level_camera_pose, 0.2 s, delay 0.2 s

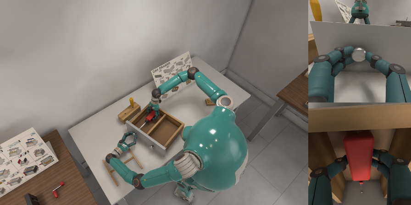R -39 1340 866, -17 96 -21, 79 0 -62, 35, tips 0 -26 144, 12 26 146, -12 26 146. L -176 1336 692, 63 2 78, 78 -1 -63, 21, tips 0 19 144, 12 -20 146, -12 -18 145. Base. Camera 1403, -1 80 60, 100 2 0
R490835467483596479579500438035t500500500i500500500m500500500 L456834423563502578578499437021t500500500i500500500m500500500 B500500500

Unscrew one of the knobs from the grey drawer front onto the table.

R489834465483596479579500438020t500541477i500463482m500463483 L456834423563502578578499437006t500476489i500521492m500517493
